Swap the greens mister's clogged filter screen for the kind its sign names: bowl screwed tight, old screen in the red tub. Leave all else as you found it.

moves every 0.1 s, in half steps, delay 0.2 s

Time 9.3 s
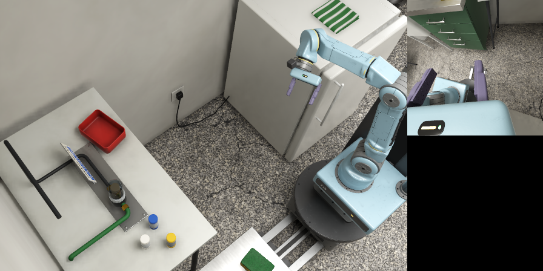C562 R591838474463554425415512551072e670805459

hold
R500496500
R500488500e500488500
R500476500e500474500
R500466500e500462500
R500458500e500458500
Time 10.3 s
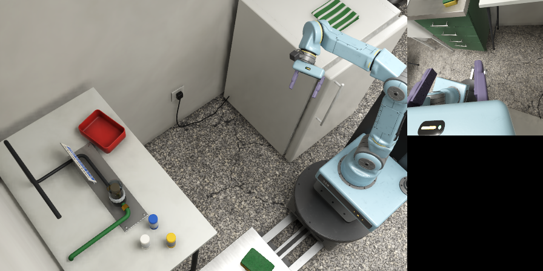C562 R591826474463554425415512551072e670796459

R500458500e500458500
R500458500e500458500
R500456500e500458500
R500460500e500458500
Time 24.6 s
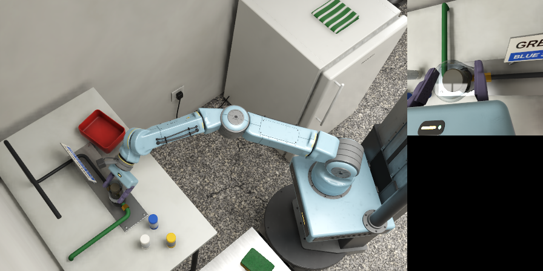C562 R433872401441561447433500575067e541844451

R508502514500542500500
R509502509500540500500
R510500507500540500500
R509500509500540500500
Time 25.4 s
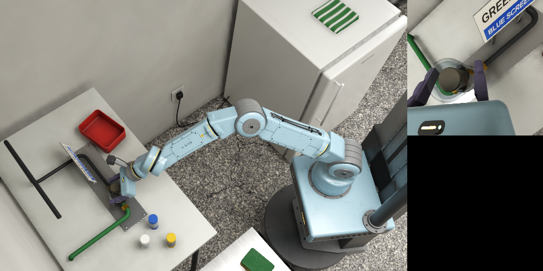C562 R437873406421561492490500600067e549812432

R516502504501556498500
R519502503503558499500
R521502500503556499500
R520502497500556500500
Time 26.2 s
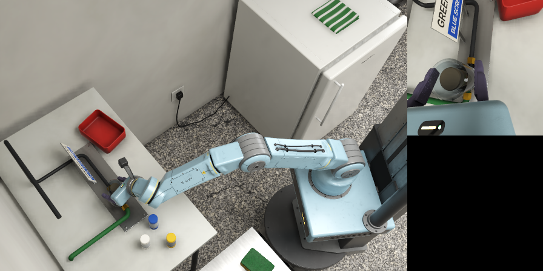C562 R444872408441561553568501573067e548819401

R507502492501526498460
R502504496501512498460
R497502501500498500460
R494500503500484500460
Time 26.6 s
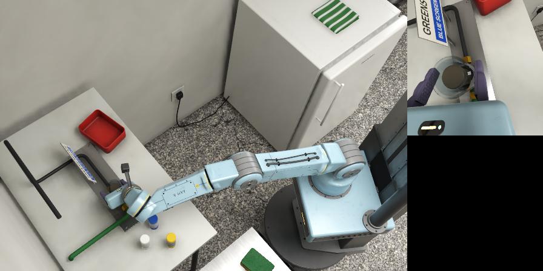C562 R445873406456561566584500555063e545831397

R491500504500470500490
R486498504500458500490e519428540
R484498505498448499490e520428547
R482498504498444499500e518438551
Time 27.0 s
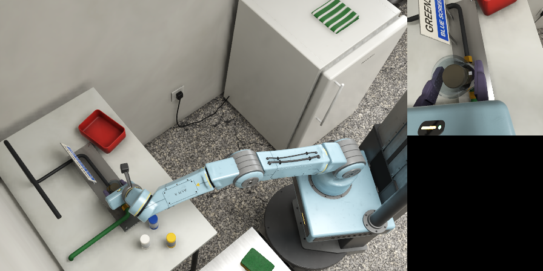C562 R444873406450561561577500563053e546825398

R481496501498446499500
R480496498498446499500
R481496497498446499500
R480496496499444497500
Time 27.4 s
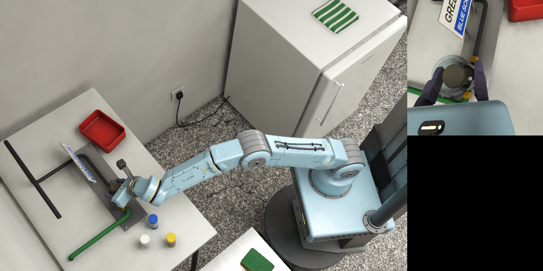C562 R441873406428561534542500591053e550810411

R481496494499446497500
R483496493498452499500
R484496491498456499500
R485496490498458499500
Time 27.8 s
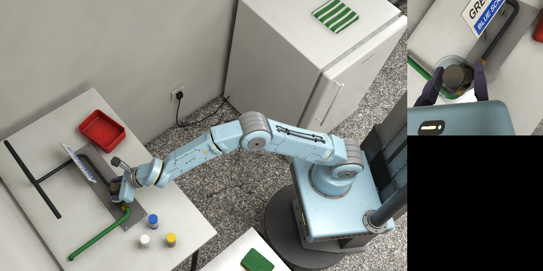C562 R438873406421562506507499600053e550809422

R486494488498460499500
R486494488497460501500
R487492486497460501500
R487492486497460501500
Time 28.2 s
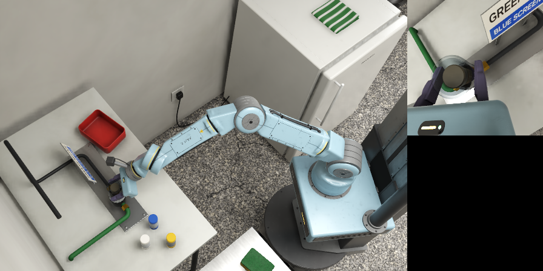C562 R436873404424562481475499597053e547816441

R488490484496458503500
R489488483495452502500
R489488483495454502500
R492488485494464503500
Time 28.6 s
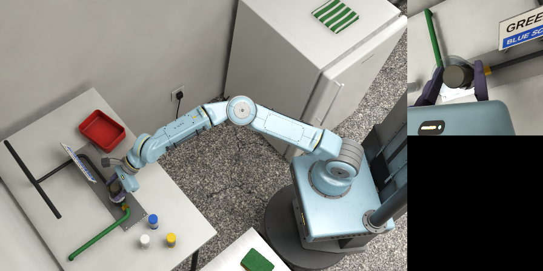C562 R435873402434563459447499585053e544835454

R493488487494478503500
hold
R497488494495500502500
hold
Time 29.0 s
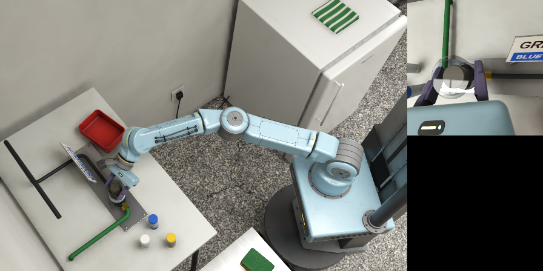C562 R434873400448563443425499566053e540847448

hold
R496492495495502502514
R495494497
R495500502497512501500
R497504510498526499500
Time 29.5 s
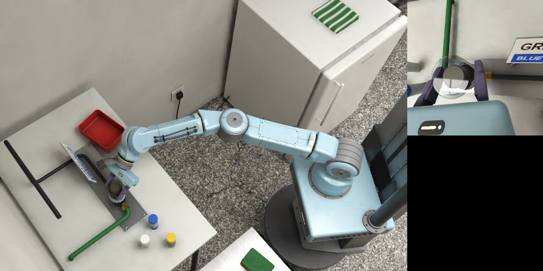C562 R434872400448562442425499566056e539847448

R500502516500540500500
R503504520500548500500
R507502517500548500500
R508500514500546500500
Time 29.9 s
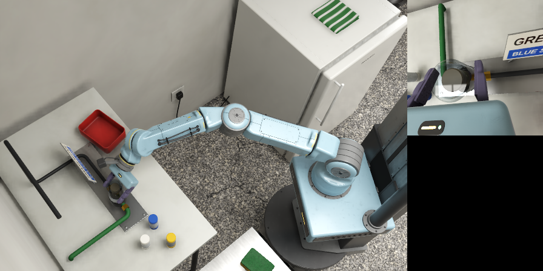C562 R433872402439562451437500578067e541842452

R509500509500542500500
R509500509500542500500
R509500512500540500500
R510500510500542500500
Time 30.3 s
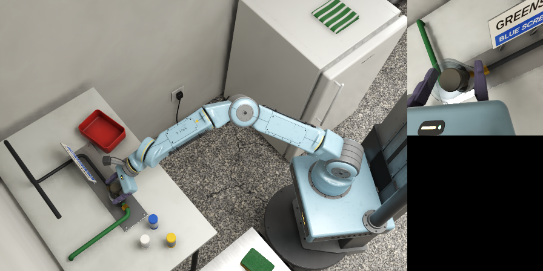C562 R435873404426561474467500594067e546823448

R510500510500544500500
R512498507500546500500
R516500509501552498500
R517500507503556499500
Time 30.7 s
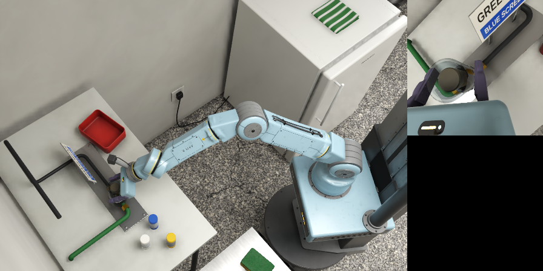C562 R437873407421561501501500600067e550809425

R517500502502556501500
R518502501500556500500
R519504499500556500500
R518504496501556498500
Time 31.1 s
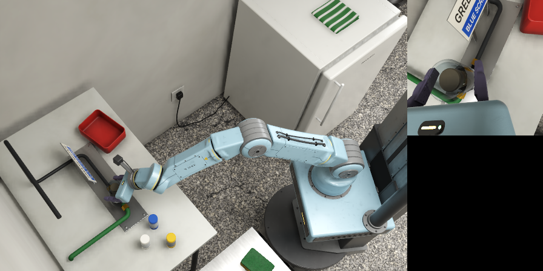C562 R440872408426561528535500594067e550809413

R515504492501556498500
R514504492501552498500
R510506490501542498500
R507504492501528498460
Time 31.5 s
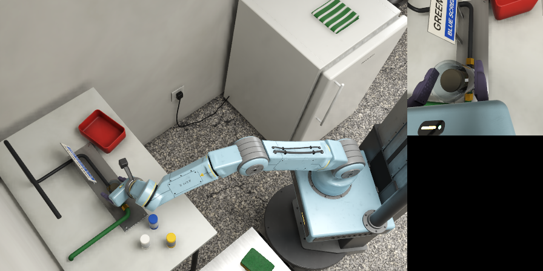C562 R444872408446561558573501568067e546823400

R502502496501514498460
R501500498500504500460
R500500500500500500460
R500502500500500500490
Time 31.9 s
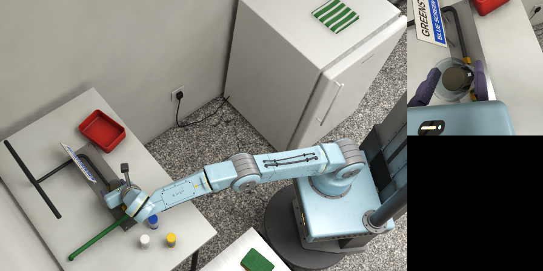C562 R445873406457561567584500554058e544832397

R500502500500500500490
R500502500500496500490
R496502503500486500500e505466521
R492500502500472500500
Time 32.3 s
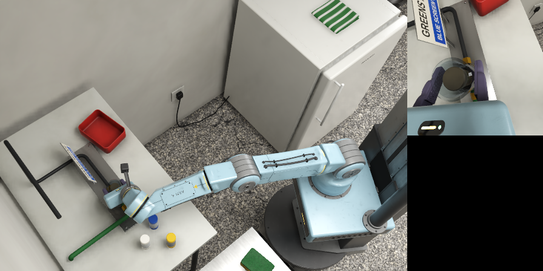C562 R445873406458561567584500554054e544833397

R487500502498458499500
R485500503498450499500
R483498502498446499500
R484498500498446499500
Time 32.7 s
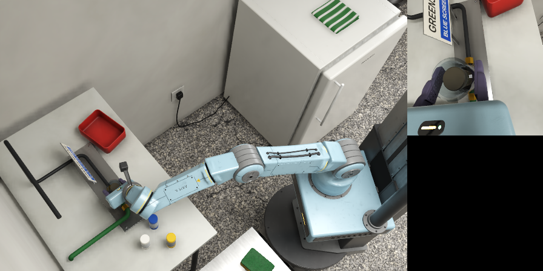C562 R443873407446561558573500569054e546822402

R483498498498444499500
R484496496498444499500
R484496496498444499500
R485496494498446499500
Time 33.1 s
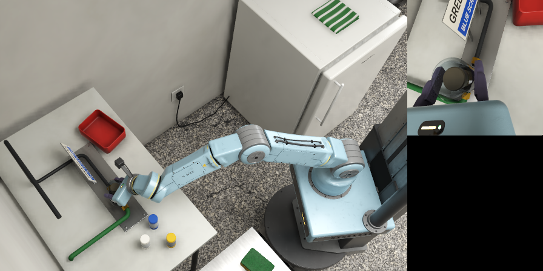C562 R440873407428561532540500592054e549811412

R486496492498448499500
R489496492498452499500
R490496490498456499500
R491494488498458499500
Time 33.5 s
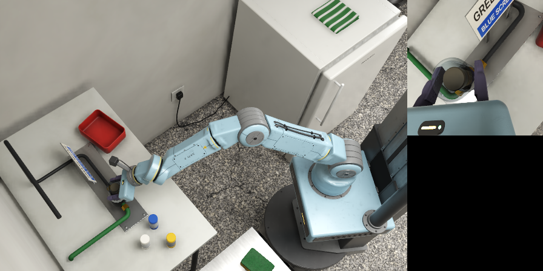C562 R437873405421561501501500600054e549810427

R491494488498458499500
R493492487497458501500
R493492487497458501500
R492490485496454503500
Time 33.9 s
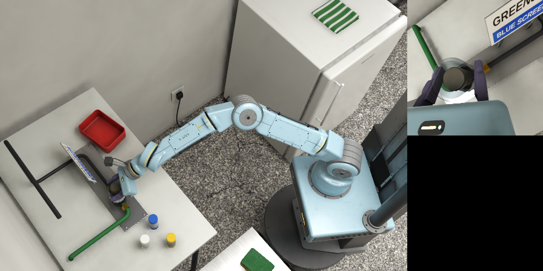C562 R435873403426563474466499594054e545825449

R493488483496450503500
R494488485495454502500
R498488487495462502500
R499488490495476502500
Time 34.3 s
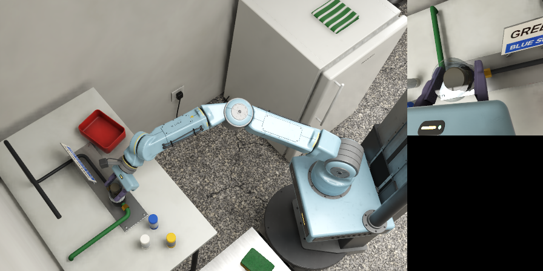C562 R434872401438563454439499579054e542840453

R500488496495490502500
hold
hold
R500492500496500500513
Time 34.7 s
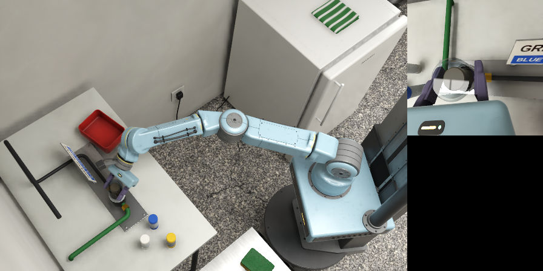C562 R434872400448563442425499566054e539848447

R499494502496502500500
R498502504498512499500
R497506510500524500500
R500504516500538500500
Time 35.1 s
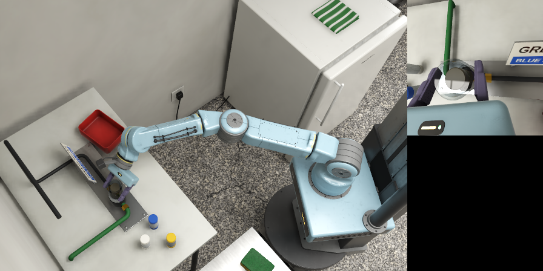C562 R433871400447562441425500567067e539847447

R503506520500548500500
R508504515500548500500
R509502512500544500500
R509500512500542500500
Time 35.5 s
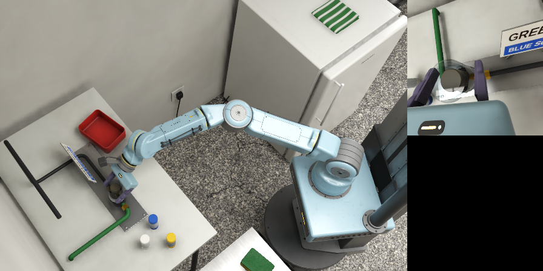C562 R433872403434562457445500584067e543838453

R508500511500542500500
R509500509500540500500
R510500510501542498500
R512500511501544498500
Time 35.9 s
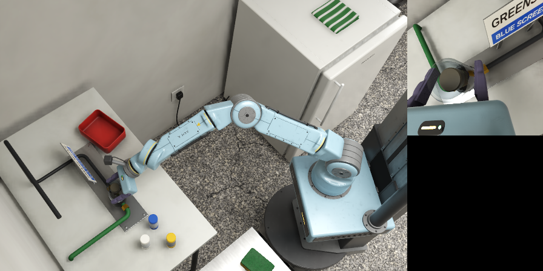C562 R435873405424561480474500597067e547819444

R513498509500548500500
R514500508500552500500
R516500504502556501500
R517502502502556501500
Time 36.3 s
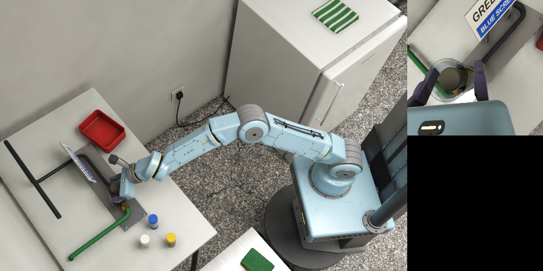C562 R438873407421562504505500600067e550809426

R518502501500556500500
R518504501501556498500
R520504497501556498500
R517504493501556498500
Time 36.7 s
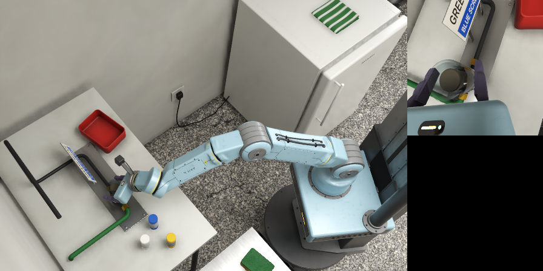C562 R441872408431561539549501587067e549813408

R515504490501554498500
R508506489499542497500
R507506492499528497460
R504502497501514498460
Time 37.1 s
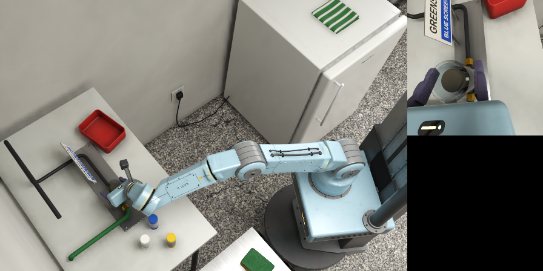C562 R444872408449561560577501564067e546823401

R501502498500504500460
R498500499500500500460
R500500500500500500490
R500500500500500500490
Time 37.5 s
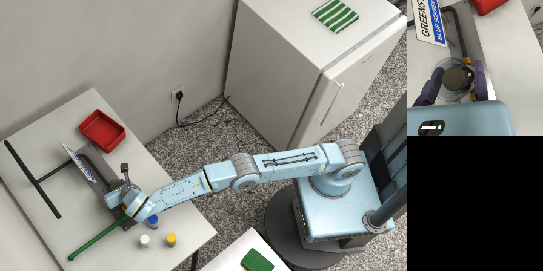C562 R445873406457562566584500554055e544832397

R500500500500498500490
R497500501500486500500
R492498502500472500500
R487498502500458500500
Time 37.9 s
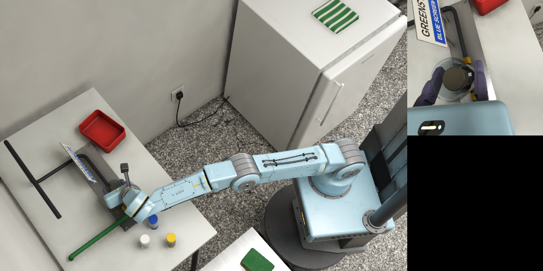C562 R445873406457562566584500554054e544833397

R485498503500450500500
R483498502498446499500
R484496500498446499500
R483496498498446499500
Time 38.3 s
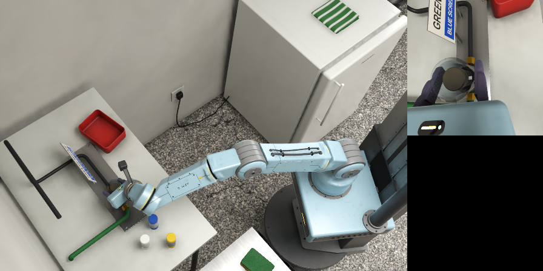C562 R443873407440561552566500575054e547819403

R484494496498444499500
R485494494498444499500
R486494492499446497500
R489494492499450497500
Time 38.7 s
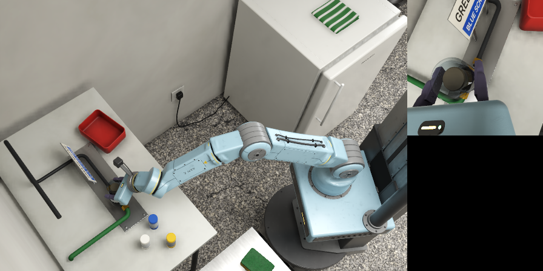C562 R439873407424561524530500595054e550810414

R489494492498452499500
R490494490498456499500
R491492488498458499500
R492492489498458499500
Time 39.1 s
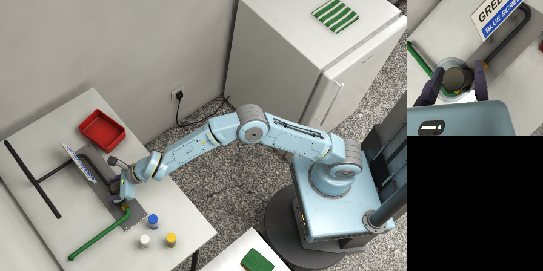C562 R437873405421562494492499600054e549811430

R493490487497458501500
R493490487497458501500
R494488485496456503500
R493486483496450503500
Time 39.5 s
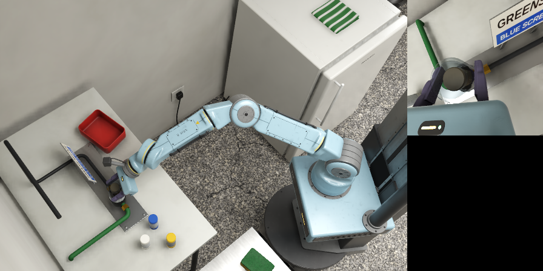C562 R435873403428563471462499592054e545825449

R495486484495452502500
R498486487495462502500
R500486491495478502500
R500486496
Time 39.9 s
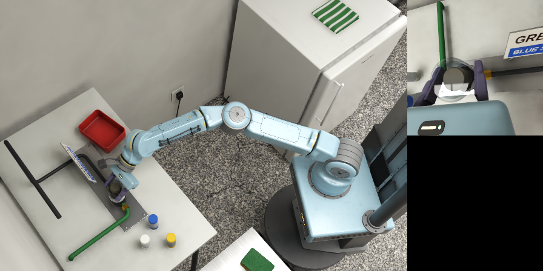C562 R434873401443563448432499573054e541844451

R501486498496498500500
R501486498
hold
hold
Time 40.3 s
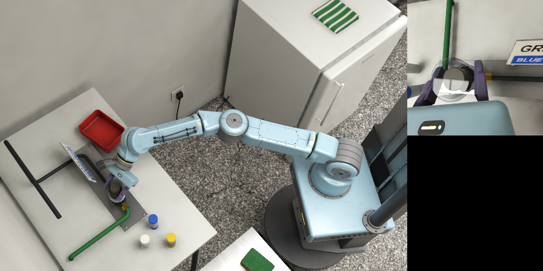C562 R433872400448563442425499566054e539847447

R500490500496502500513
R499492502496504500500
R500494504497512501500
R499506511500524500500
R500506516501540498500
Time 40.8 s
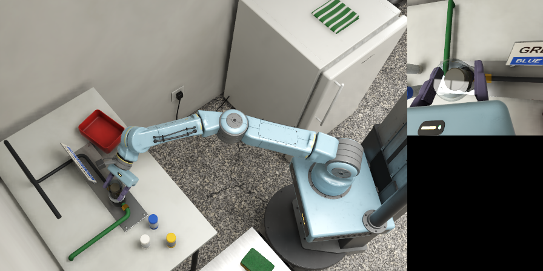C562 R433871400447562441425499566063e539847447

R502504517500550500500
R505504516500548500500
R508504515498544499500
R509502512500542500500
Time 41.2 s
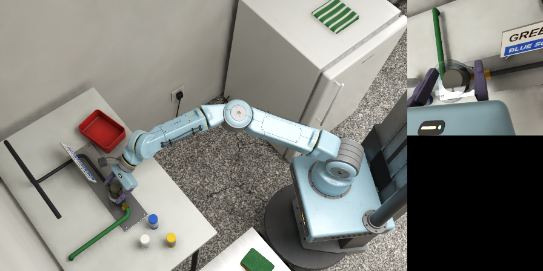C562 R433872402434562457445499584067e543837453

R510498510500540500500
R509498509500540500500
R510502510500542500500
R511500508500546500500
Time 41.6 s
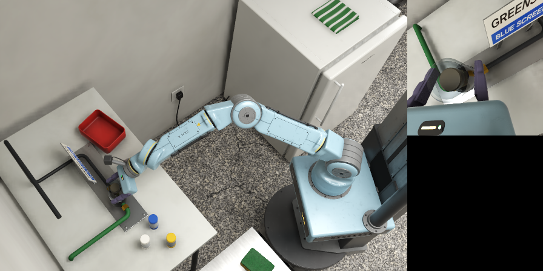C562 R435872405424561479474500596067e547819444

R514498508500548500500
R514500508501552498500
R517498507501556498500
R518500505502556501500
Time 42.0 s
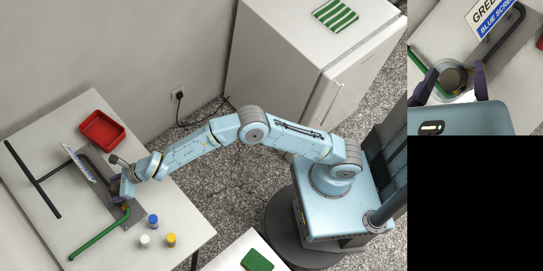C562 R438873407421561504505500600067e550809425

R518502501502556501500
R517504498501556498500
R518506496501556498500
R517504493501556498500
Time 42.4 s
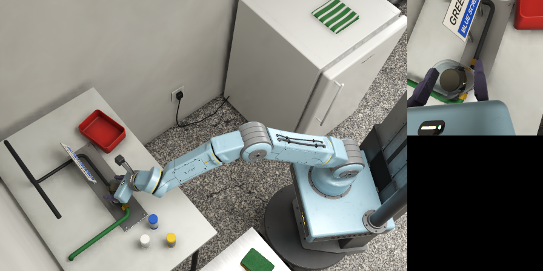C562 R441872408429561535544501590067e550810410

R515504490501552498500
R510506490501542498500
R507504492501528498460
R502502496500514500460
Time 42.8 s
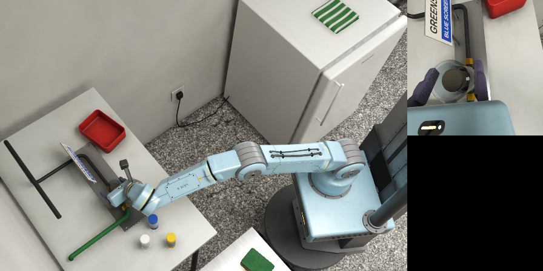C562 R444872408449561560576501564067e546823400

R499502497500504500460
R500500500500502500460
R500500500500500500490
R500500500500500500490
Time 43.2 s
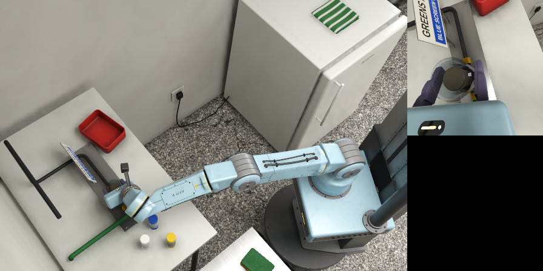C562 R445872406457561566584500554054e544833397

R500500500500496500490
R497500501500486500500
R492498502500474500500
R487498502500458500500
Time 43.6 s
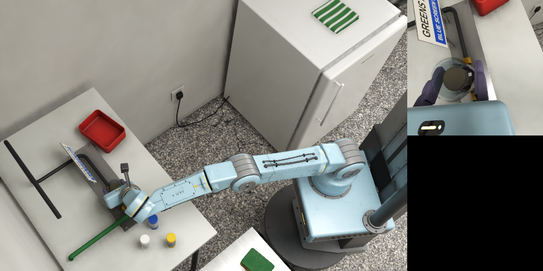C562 R445872406457561566584500554054e544832397

R485498503498448499500
R483496502498446499500
R484496500498446499500
R483496498499444497500
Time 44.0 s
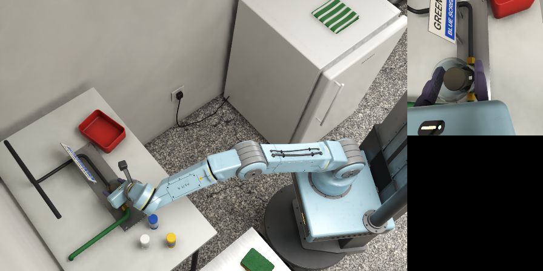C562 R442872407440561552566500576053e548818403

R484494496499444497500
R485494494499446497500
R485494494498446499500
R486494492500448500500
